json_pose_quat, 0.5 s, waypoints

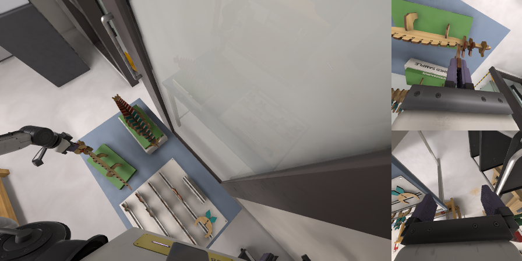R -23 -370 184, -30 7 -95, -62 -77 14, 94. L 247 656 236, 0 0 -100, 36 93 0, 6. Camera 215 13 920, 36 9 -93, 24 -97 0
{"right": {"position": [-0.023, -0.370, 0.184], "rotation": [0.018, 0.927, -0.340, -0.157], "gripper": 0.094}, "left": {"position": [0.247, 0.656, 0.236], "rotation": [0.002, 0.185, 0.983, -0.002], "gripper": 0.006}}

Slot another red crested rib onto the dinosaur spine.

{"right": {"position": [-0.023, -0.370, 0.185], "rotation": [0.016, 0.927, -0.339, -0.157]}, "left": {"position": [0.246, 0.655, 0.208], "rotation": [0.001, 0.187, 0.982, 0.000], "gripper": 0.000}}
